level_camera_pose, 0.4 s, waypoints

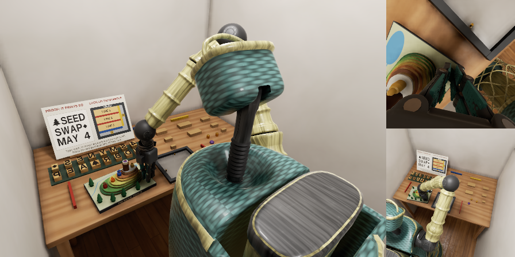R -169 681 771, 0 100 0, 85 0 -52, 11. Base. Camera 740, 2 49 87, 100 -5 0
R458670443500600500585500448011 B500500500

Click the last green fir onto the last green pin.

R458671443500600500585500448000
